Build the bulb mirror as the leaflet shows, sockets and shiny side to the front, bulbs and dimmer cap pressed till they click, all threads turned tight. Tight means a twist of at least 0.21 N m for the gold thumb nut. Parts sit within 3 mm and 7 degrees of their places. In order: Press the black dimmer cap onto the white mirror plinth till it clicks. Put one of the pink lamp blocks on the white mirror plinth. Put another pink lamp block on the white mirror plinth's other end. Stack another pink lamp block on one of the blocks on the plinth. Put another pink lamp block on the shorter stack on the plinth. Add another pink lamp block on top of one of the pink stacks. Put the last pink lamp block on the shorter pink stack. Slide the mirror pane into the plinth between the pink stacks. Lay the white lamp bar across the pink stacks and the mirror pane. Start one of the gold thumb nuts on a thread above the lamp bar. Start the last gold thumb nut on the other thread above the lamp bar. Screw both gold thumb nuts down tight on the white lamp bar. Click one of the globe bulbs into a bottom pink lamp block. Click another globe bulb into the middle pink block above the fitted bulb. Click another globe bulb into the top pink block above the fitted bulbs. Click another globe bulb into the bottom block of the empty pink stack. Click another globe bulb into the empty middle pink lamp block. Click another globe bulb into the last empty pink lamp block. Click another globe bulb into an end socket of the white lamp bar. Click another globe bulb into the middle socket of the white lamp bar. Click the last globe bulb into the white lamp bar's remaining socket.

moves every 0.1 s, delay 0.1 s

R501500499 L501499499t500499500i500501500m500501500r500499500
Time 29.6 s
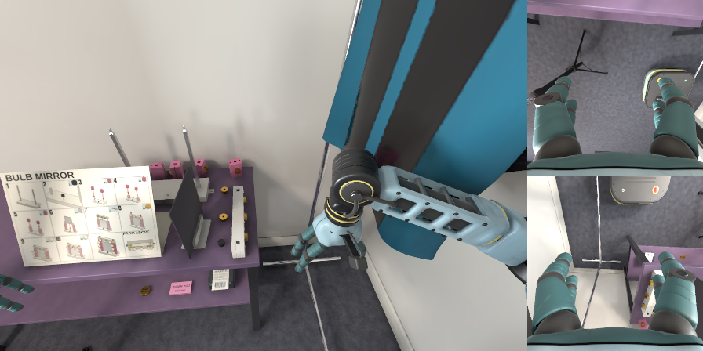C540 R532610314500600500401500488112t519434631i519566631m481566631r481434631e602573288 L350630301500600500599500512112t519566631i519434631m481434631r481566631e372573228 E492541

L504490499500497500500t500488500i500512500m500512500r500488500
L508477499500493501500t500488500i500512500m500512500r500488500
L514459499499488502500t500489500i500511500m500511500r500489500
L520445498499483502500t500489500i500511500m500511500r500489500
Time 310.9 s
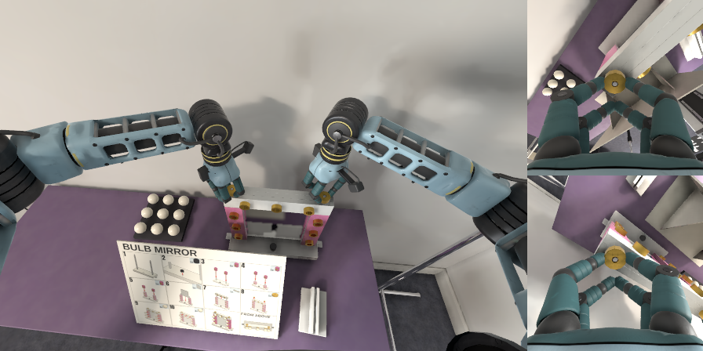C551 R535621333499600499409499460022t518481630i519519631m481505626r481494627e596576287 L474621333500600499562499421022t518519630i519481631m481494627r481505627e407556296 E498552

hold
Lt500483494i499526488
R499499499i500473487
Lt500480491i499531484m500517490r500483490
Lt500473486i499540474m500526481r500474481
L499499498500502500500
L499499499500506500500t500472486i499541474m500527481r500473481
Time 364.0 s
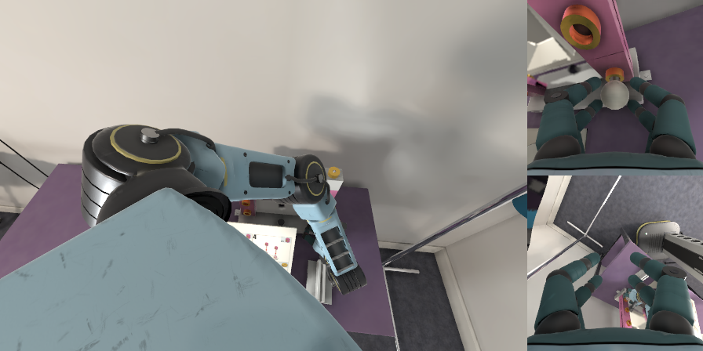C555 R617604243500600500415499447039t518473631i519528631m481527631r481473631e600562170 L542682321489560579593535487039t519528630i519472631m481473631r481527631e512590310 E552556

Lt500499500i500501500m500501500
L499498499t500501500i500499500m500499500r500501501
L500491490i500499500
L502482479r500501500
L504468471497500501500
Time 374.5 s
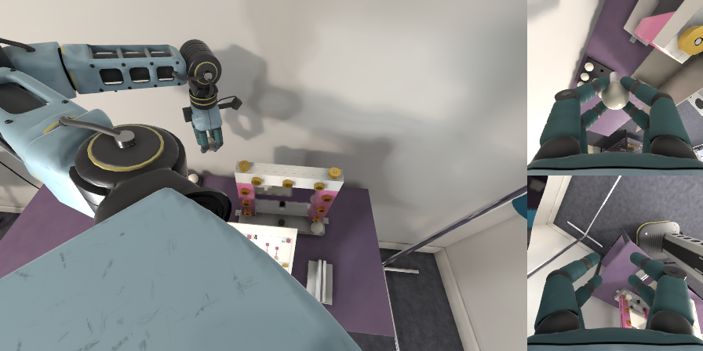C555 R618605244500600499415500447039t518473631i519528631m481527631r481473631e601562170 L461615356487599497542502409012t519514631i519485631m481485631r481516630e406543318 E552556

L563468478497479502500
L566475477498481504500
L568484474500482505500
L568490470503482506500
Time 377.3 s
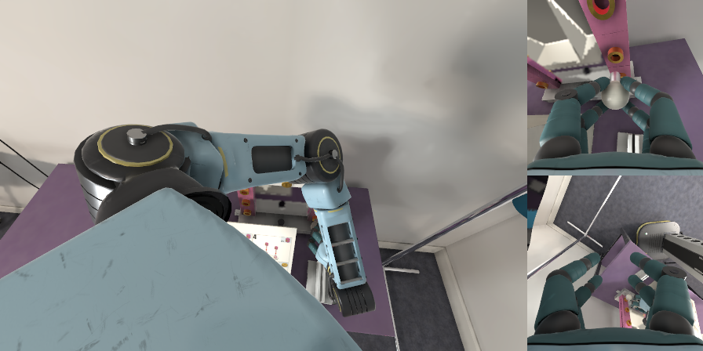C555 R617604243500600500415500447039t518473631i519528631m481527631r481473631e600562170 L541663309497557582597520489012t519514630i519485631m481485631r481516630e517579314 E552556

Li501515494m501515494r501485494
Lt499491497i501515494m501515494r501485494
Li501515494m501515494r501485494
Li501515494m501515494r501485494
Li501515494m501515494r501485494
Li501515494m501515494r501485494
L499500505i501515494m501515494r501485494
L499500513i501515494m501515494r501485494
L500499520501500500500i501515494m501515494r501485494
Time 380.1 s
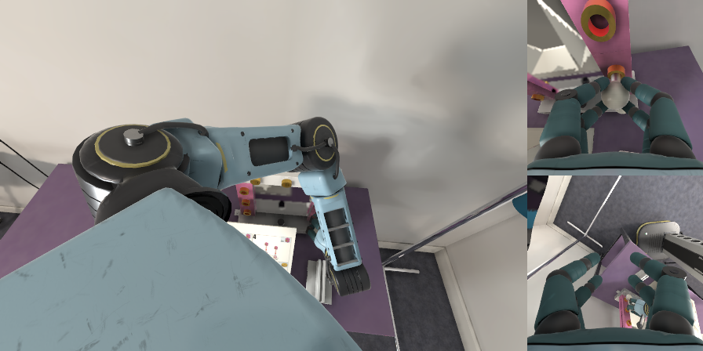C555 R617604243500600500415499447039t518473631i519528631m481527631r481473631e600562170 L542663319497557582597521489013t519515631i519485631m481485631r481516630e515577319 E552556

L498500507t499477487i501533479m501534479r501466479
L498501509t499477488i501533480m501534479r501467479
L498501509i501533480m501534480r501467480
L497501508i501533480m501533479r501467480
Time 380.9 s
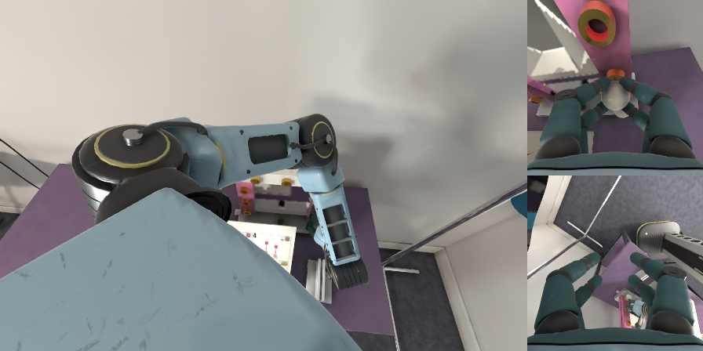C555 R617604244500600500415500447039t518473631i519528631m481527631r481473631e600562172 L542663323498557582597521489010t519513630i519487630m481487630r481514630e515577322 E552556

Lr500468481
hold
hold
L498501505
L497500500
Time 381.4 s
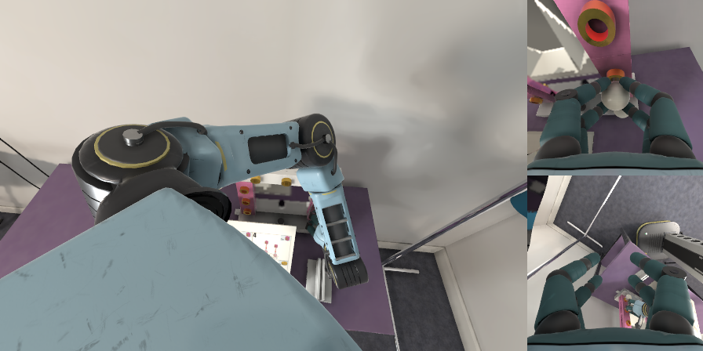C555 R617604245500600500415500447039t518473631i519528631m481527631r481473631e600562173 L542663323498557582597521489010t519513630i519487630m481487630r481515630e515577323 E552556

L497500499
L497500499
hold
hold
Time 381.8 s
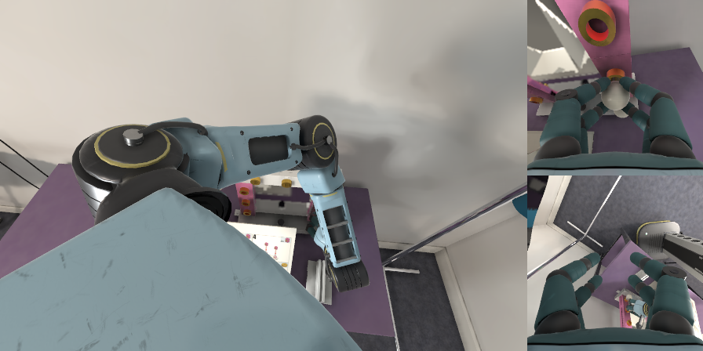C555 R617604244500600499415499447039t518473631i519528631m481527631r481473631e600562171 L542663321498556582597521489010t519513630i519487630m481487630r481515630e515577320 E552556

L497500501t499488495i500518492m500518491r500482492
L497501501t500499500i500500499m500500499r500500499
Lt500502500i500498500m500498500r500502500
Lt500504500i500496500m500496500r500503500
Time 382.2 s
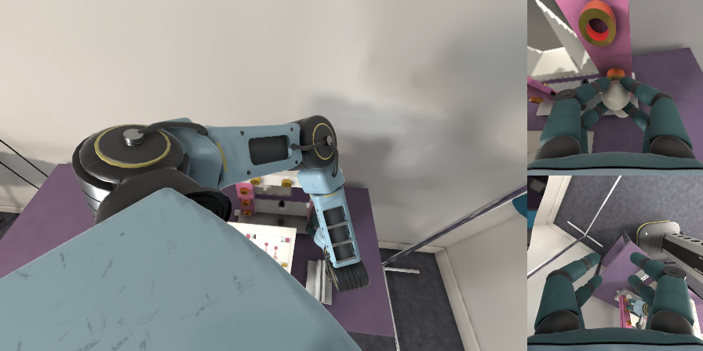C555 R617604243500600500415500447039t518473631i519528631m481527631r481473631e600562170 L542663321498556583597521489012t520514630i519486630m481486630r481516630e515577320 E552556

Lt499511500i500490500m500489500r500510500
Lt499513501i500487501m500486501r500513501
L498500501t499512501i500490501m500490501
Lt499504501i500495501m500496501r500504501
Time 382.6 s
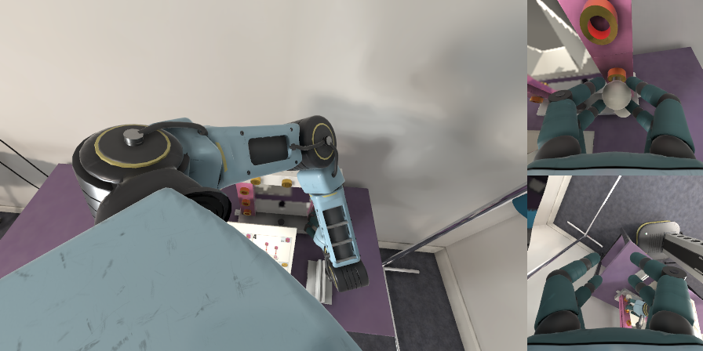C555 R617604243500600500415500447039t518473631i519528631m481527631r481473631e600562170 L542664321497557582597521489031t519524630i519477630m481476631r481524630e515577320 E552556

Li500499500m500499500r500499500
Lt500498500r500498500
Lr500499500
L499498499t500501500i500498500m500499500r500501500
L499492489t500501500
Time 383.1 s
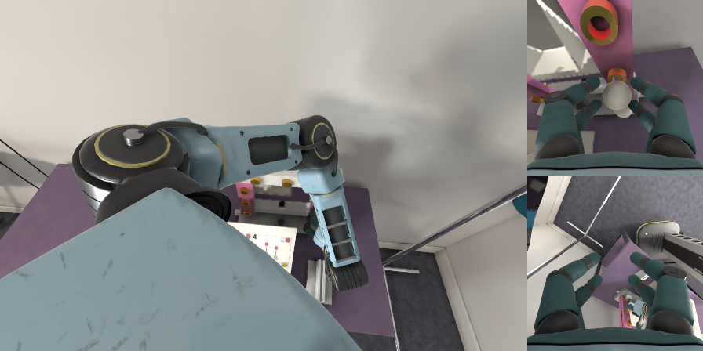C555 R617604243500600500415500447039t518473631i519528631m481527631r481473631e600562170 L542663321497557582597521489039t519528631i519473631m481472631r481528631e515577320 E552556

L500483478499500500500
L502470469496500503500
L505458467490500506500
L508445472483500510500
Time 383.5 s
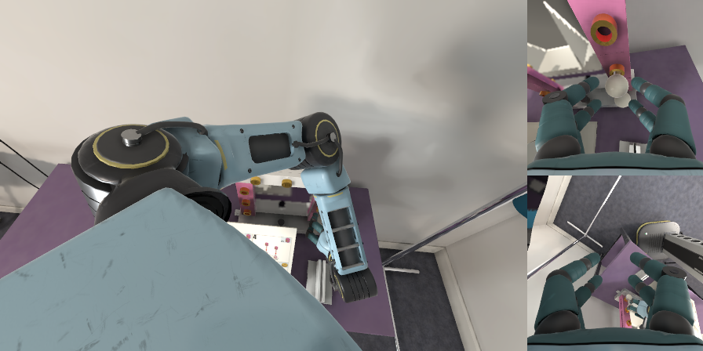C555 R617604243500600500415499447039t518473631i519528631m481527631r481473631e600562170 L542657313496559581597522488042t519529631i519471631m481472631r481529631e516575319 E552556

L510436478476501513500
L510431485471502515500e489444531
L506430489469504515500e482447531
L498431495468506513500e470452536
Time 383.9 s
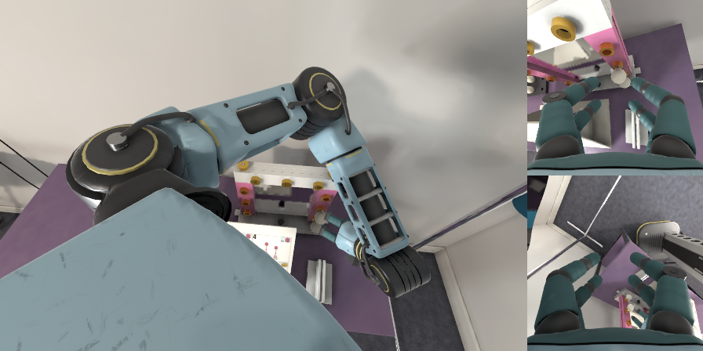C555 R617604244500600500415499447039t518473631i519528631m481527631r481473631e600562170 L545636305487578561592532479042t519529631i519471631m481471631r481529631e516561327 E552556

L487435504468507510500
L472442517469509507500
L459449529471510504500
L449459538473511501500
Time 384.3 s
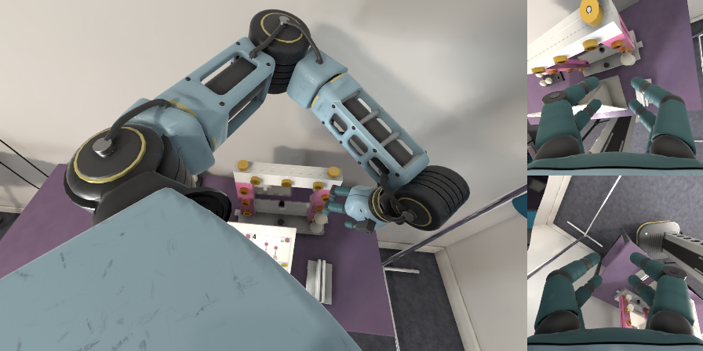C555 R617605243500600500415499447039t518473631i519528631m481527631r481473631e599562170 L542617306481592534586532461042t519529631i519471631m481471631r481529631e501546341 E552556

L444466542476510499500
L442471544478511497500
L442474543480511497500
L440479543481514497500
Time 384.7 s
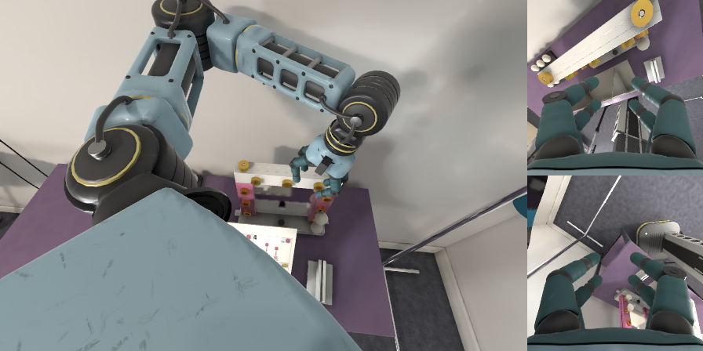C555 R617604243500600500415499447039t518473631i519528631m481527631r481473631e600562170 L522603320485599505579515440042t519529631i519471631m481471631r481529631e467544352 E552556

L438484542483516496500
L436492540485520496500
L434499538488523495500
L433507535491527494500
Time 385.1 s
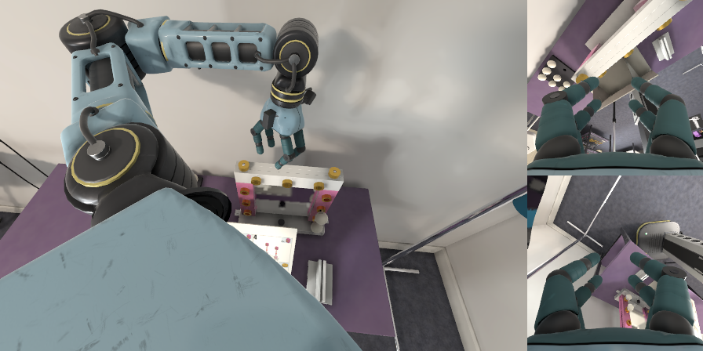C555 R618604243500600500415499447039t518473631i519528631m481527631r481473631e600562170 L502598335489599487565497424042t519529631i519471631m481471631r481529631e434547345 E552556

L432513532493529494500
L432520529495530495500e456509456
L433525526497530497500e466509460
L435531522498527501500
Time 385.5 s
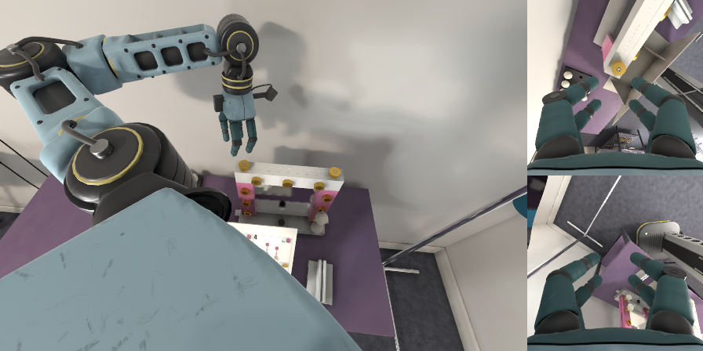C555 R618604243500600500415500447039t518473631i519528631m481527631r481473631e601562170 L479603346491598482536486408042t519529631i519471631m481471631r481529631e415551330 E552556

L437536519498522505500
L439541516498516511500
L442546512498512516500
L445550508498506521500
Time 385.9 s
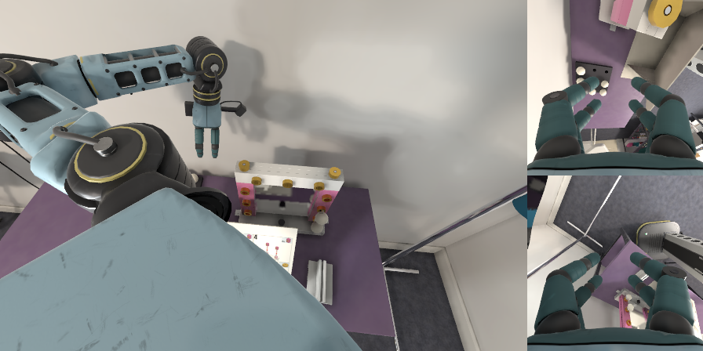C555 R618604244500600500415500447039t518473631i519528631m481527631r481473631e601562170 L458616354481596482513484402042t519529631i519471631m481471631r481529631e407552320 E552556

Re500501500 L447553504498502524500e511497516
L449556500499500524500e516501521
L451557498500501523500
L452558494502504519500
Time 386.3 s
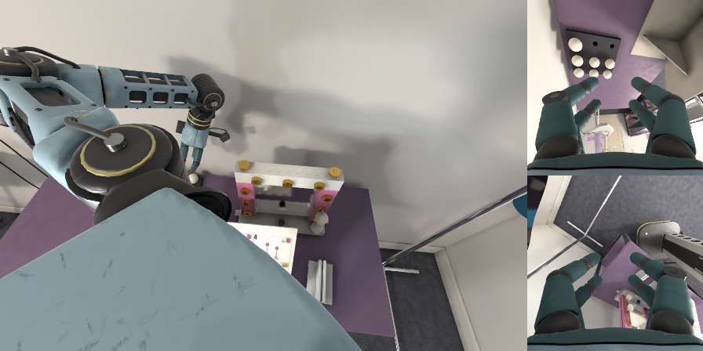C555 R618604244500600500415500447039t518473631i519528631m481527631r481473631e601562170 L440634355455587480514485402042t519529631i519471631m481471631r481529631e410550325 E552556

L453558492503507515500
L453559489505511510500
L455558486506514506500e520504521
L459555484507517502500e519507518
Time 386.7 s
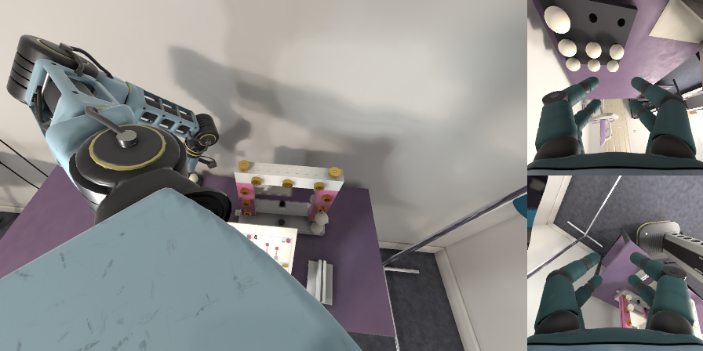C555 R618604243500600499415500447039t518473631i519528631m481527631r481473631e601562170 L424655353439578488508490401042t519529631i519471631m481471631r481529631e417551333 E552556

L464550483507518499500e518512515
L472541485506516498500
L479530487505512498500
L488517491503507499500
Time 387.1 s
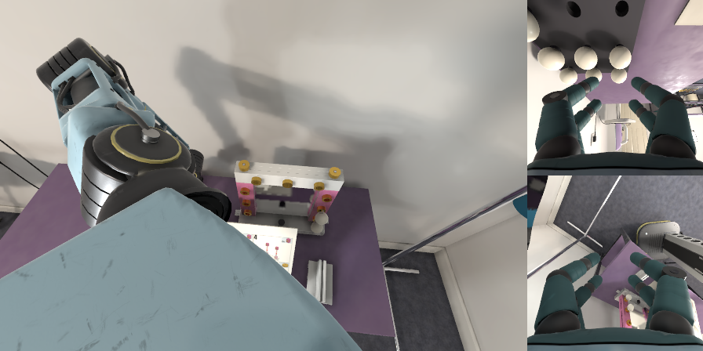C555 R618604243500600499415500447039t518473631i519528631m481527631r481473631e601562170 L412670350438578504490497401042t519529631i519471631m481471631r481529631e424555338 E552556

L494507495
hold
hold
hold
hold
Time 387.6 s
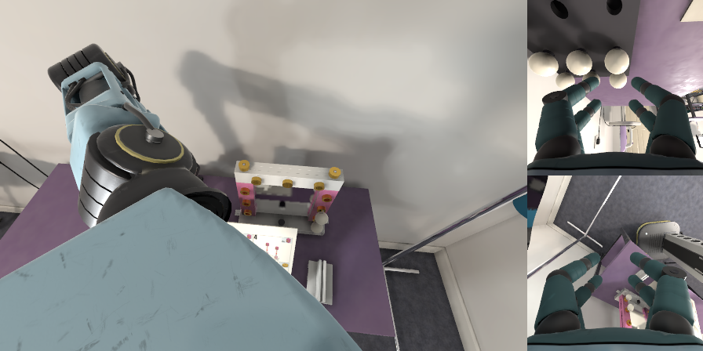C555 R618604244500600499415500447039t518473631i519528631m481527631r481473631e601562170 L409675348439578510484500401042t519529631i519471631m481471631r481529631e426557339 E552556

hold
L501499499
hold
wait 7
L501509498
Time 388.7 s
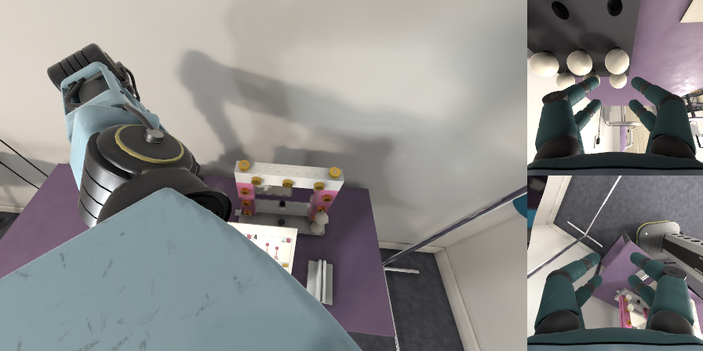C555 R618604244500600499415500447039t518473631i519528631m481527631r481473631e601562170 L410674348439578510484500401042t519529631i519471631m481471631r481529631e426557339 E552556

L501519497501500499500e511516504
L501527496
L501528496
L501526498
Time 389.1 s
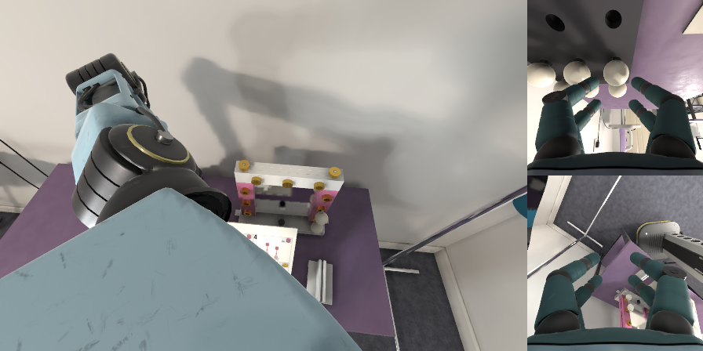C555 R618604244500600499415500447039t518473631i519528631m481527631r481473631e601562170 L410681347439579510484500401042t519529631i519471631m481471631r481529631e429561341 E552556

L500522499
L499514499
L500507499
hold
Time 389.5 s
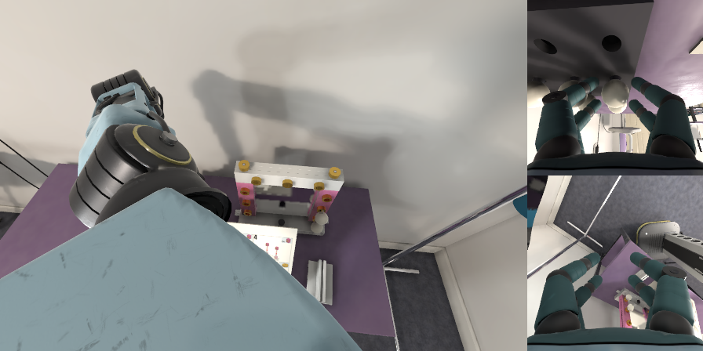C555 R618604243500600499415500447039t518473631i519528631m481527631r481473631e600562170 L410688347439579510484500401042t519529631i519471631m481471631r481529631e434569341 E552556

L500500499
hold
Lt500495500i500505500m500505500r500495500
hold
Lt500495500i500505500m500505500r500495500
Lt500495500i500505500m500505500r500495500
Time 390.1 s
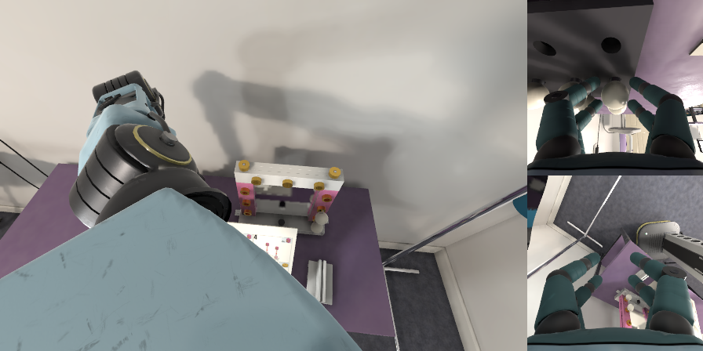C555 R618604243500600499415500447039t518473631i519528631m481527631r481473631e601562170 L410688347439579510484501401038t519526631i519473631m481473631r481527631e434569342 E552556

Lt500495500i500505500m500505500r500495500
Lt500495500i500505500m500505500r500495500
Lt500495500i500505500m500505500r500495500
Lt500495500i500505500m500505500r500495500
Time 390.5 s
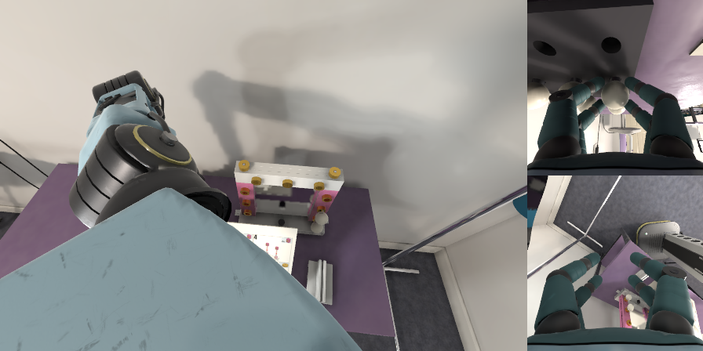C555 R618604244500600499415500447039t518473631i519528631m481527631r481473631e601562170 L410688347439579510484501401024t519519631i519479631m481480631r481520631e434569342 E552556

Lt500495500i500504500m500506500r500495500
Lt500500499i500505500m500500499r500501500
Lt500497499i500504499m500506498r500496499
Lt500493497i500509496m500512495r500489496
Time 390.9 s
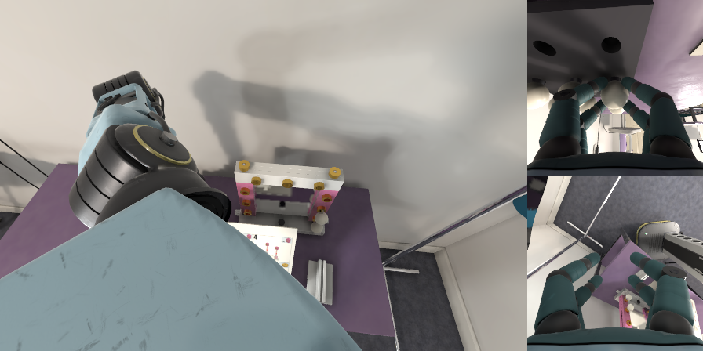C555 R618604244500600499415500447039t518473631i519528631m481527631r481473631e601562170 L410688347439579510484501401017t519516631i519483631m481482632r481518631e434569342 E552556

Lt500491497i500510496m500513495r500487495
hold
Lr500489496
hold
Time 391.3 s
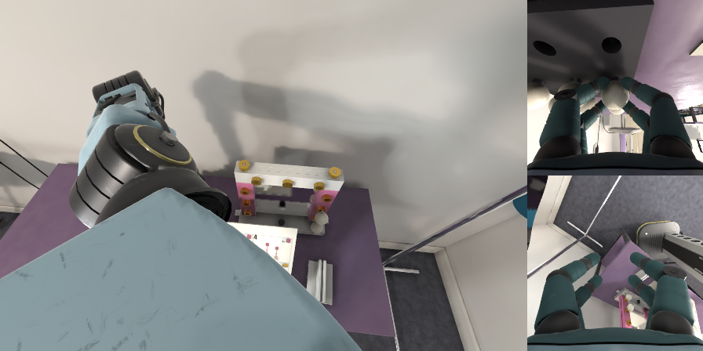C555 R618604243500600499415500447039t518473631i519528631m481527631r481473631e601562170 L410688347439579510484501401014t519515631i519485631m481484631r481516631e434569341 E552556

Li500510496m500512496r500489496
hold
L500497499m500513496r500488496
L500485499i500511496m500513495
L500471499t499492497r500487495
L501456500499500499500m500514495
L505447501498499498500t499491497i500513495m500515494r500485494
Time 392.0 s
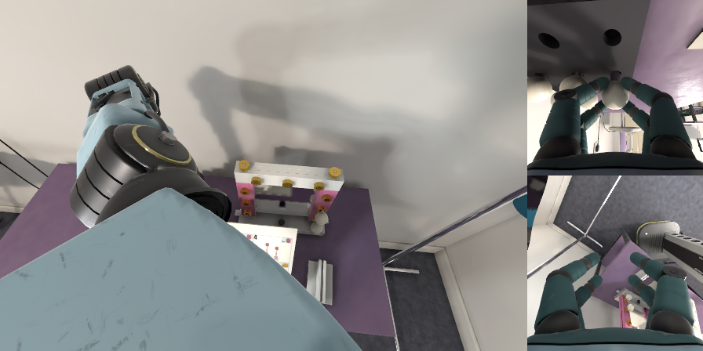C555 R618604243500600499415499447039t518473631i519528631m481527631r481473631e600562170 L410686347439579511484501401013t519515630i519485630m481484631r481516631e431565341 E552556

L517442504494497494500i500514494m500516493r500484493
L530441506490494489500
L540440507490492487500r500485494
L544440506493490487500m500516494e474467471
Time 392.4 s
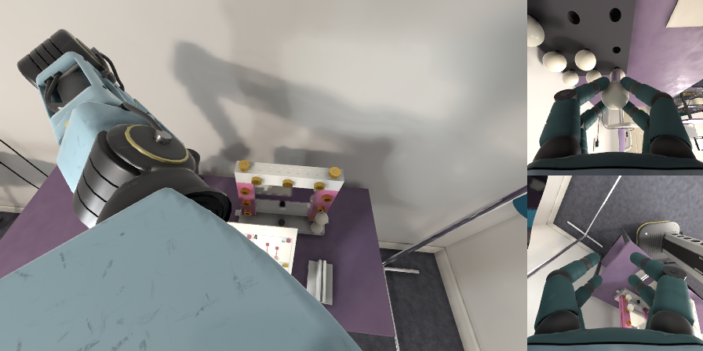C555 R618604244500600499415500447039t518473631i519528631m481527631r481473631e601562170 L415666348444583504487496401013t519514630i519485630m481484631r481516630e420549335 E552556

L545439504497488489500e479475473
L544439502500486491500e483482475
L543438500502485493500e486487478
L544438500502485494500e490492483
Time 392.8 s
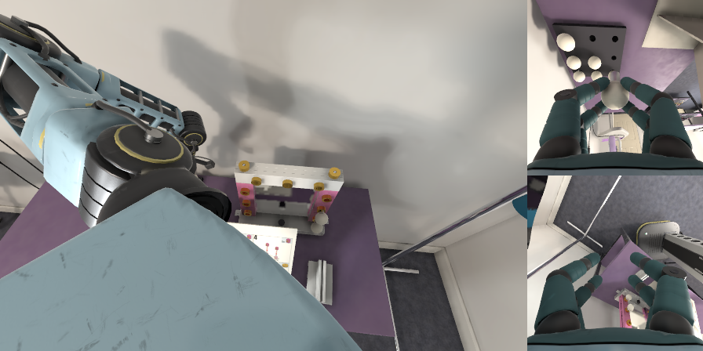C555 R618605244500600499415499447039t518473631i519528631m481527631r481473631e601562170 L431645350457590493499491400013t519514631i519485630m481484631r481516630e412539326 E552556

L544438500502485494500e492497487
L544439499502485494500e496501493
L547441498503484494500e498505499
L550444496503484494500
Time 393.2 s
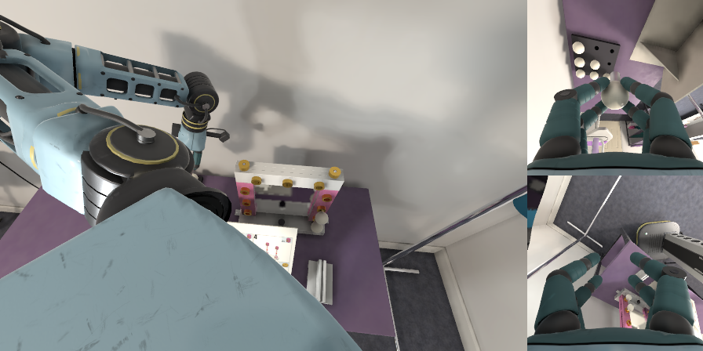C555 R618604244500600499415499447039t518473631i519528631m481527631r481473631e601562170 L447623350465593489516494401013t519514631i519485630m481484631r481516630e408536320 E552556

L555450494504483494500
L560456492505482494500
L565465490507482493500
L568472487508481493500
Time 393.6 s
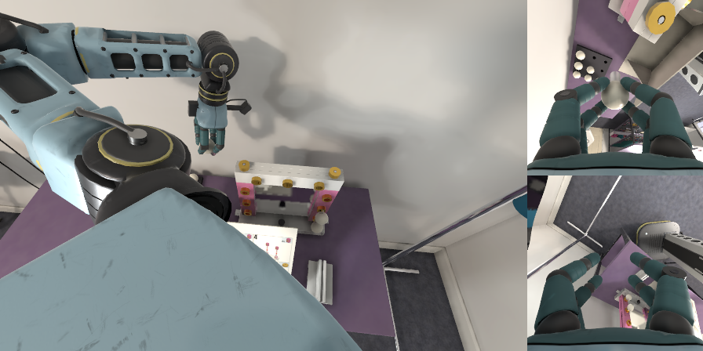C555 R618604244500600499415500447039t518473631i519528631m481527631r481473631e601562170 L465606348475596488535497406013t519514631i519485630m481484631r481516630e410539324 E552556

L570481484509481492500
L572487480510481492500
L571493475513482491500
L570498470515483491500
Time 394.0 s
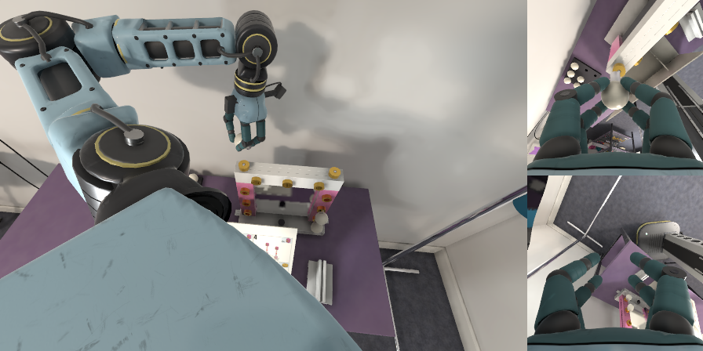C555 R618604243500600499415500447039t518473631i519528631m481527631r481473631e600562170 L489598343485599494554503416013t519514631i519485630m481484631r481516630e421545337 E552556

L568504464518484491500
L565509458520484491500e580524530
L561514453522486490500
L558517449523487489500e598517512
